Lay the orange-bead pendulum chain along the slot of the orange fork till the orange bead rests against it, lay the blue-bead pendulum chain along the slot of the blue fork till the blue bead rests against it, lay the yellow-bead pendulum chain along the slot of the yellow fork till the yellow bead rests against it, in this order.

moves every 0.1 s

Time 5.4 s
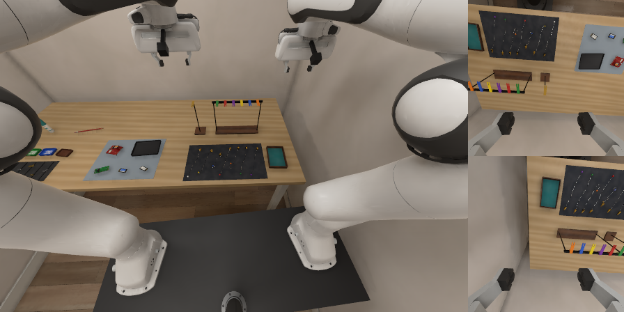C552 R561568412500600500401500489080e580527294 L446558401500600500401500490080e408528290

R500500500500500500460
R497504499500500500460
R493510496500500500460
R488518493500501500460
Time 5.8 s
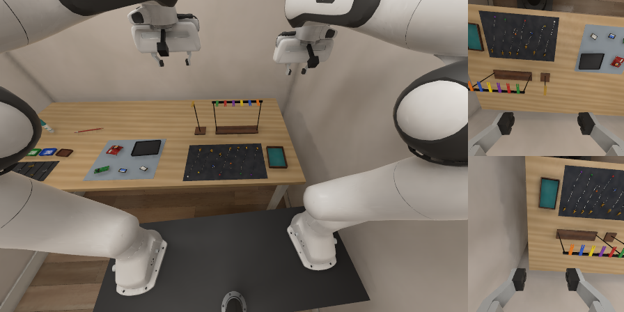C552 R559571411500600500401500490039e580527294 L446558401500600500401500490080e408528290

R483525491500501500469
R478532489500501500500
R474537487
R473539485501501500500
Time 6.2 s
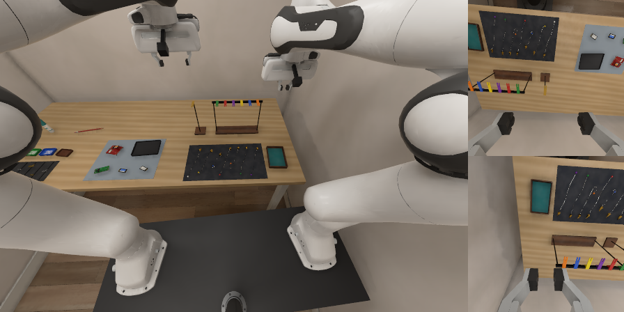C552 R549586406500600500400500492019e580527290 L446558401500600500401500490080e408528290

R472541485
R472541485500501500500
R472540485
R472540485500501501500
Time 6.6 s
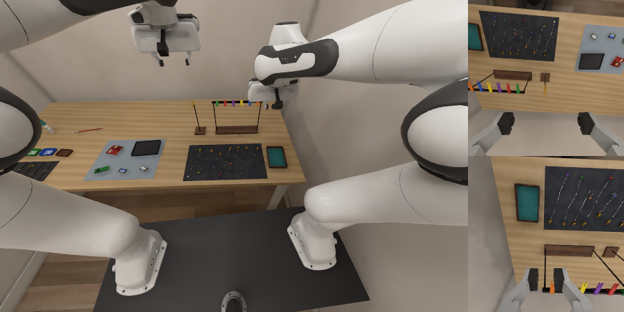C552 R536604399500600499400500493019e578527290 L446558401500600500401500490080e408528290

R472541486
R472541486501501500500
R472540485
R472540485
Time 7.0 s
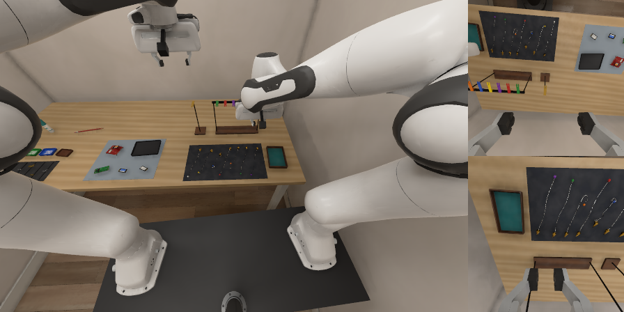C552 R524623393501600500400501495019e576527294 L446558401500600500401500490080e408528290

R472541486500501501500
R472541486
R472541486500501500500
R472541485
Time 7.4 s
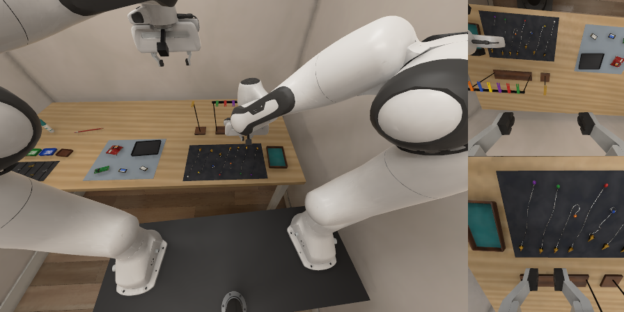C552 R511641386501600499400501497019e572527304 L446558401500600500401500490080e408528290

R471541485501501501500
R472540486
R474539487500501501500
R477534488
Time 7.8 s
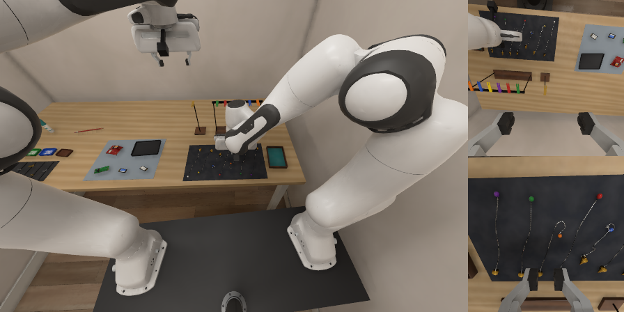C552 R499659380501600499400501499019e566531318 L446558401500600500401500490080e408528290

R481527491
R486519494501501501500
R491513496
R495507497
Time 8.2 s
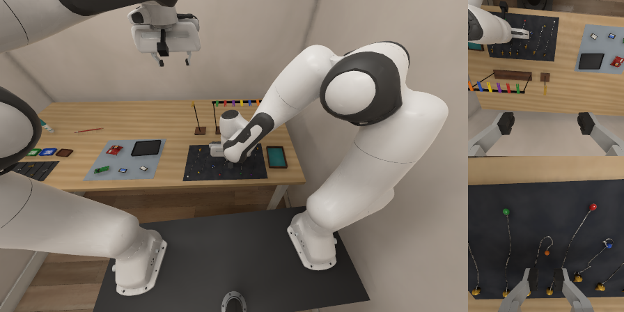C552 R494666377500600500400500500019e561535327 L446558401500600500401500490080e408528290

hold
hold
R500501501
R500507501500501500500
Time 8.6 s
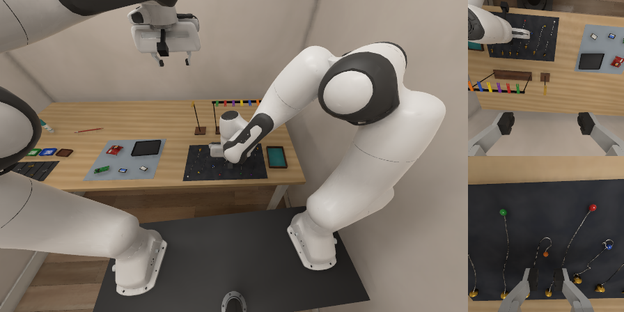C552 R494667377500600500400500500019e561535327 L446558401500600500401500490080e408528290

R500513500500503500500
R500516500500503500500
R500515500500503500500
R500512501
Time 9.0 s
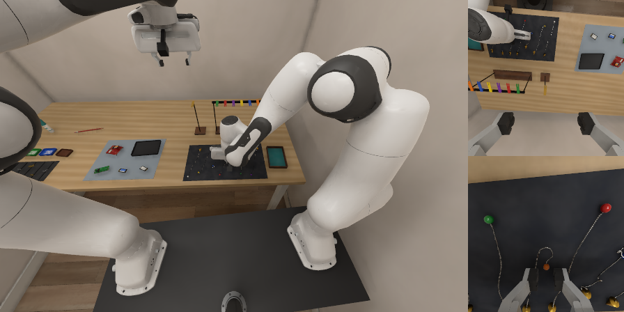C552 R494674377500600500400500505019e558538332 L446558401500600500401500490080e408528290

R499508500
R500504500
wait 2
R500500500500500500481
hold
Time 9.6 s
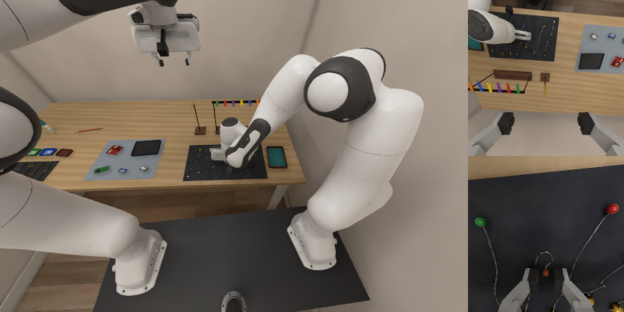C552 R494675377500600500400500505019e557539333 L446558401500600500401500490080e408528290

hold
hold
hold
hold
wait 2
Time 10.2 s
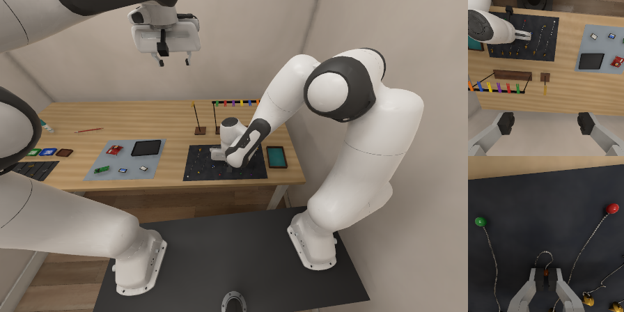C552 R494675377500600500400500505005e557539333 L446558401500600500401500490080e408528290

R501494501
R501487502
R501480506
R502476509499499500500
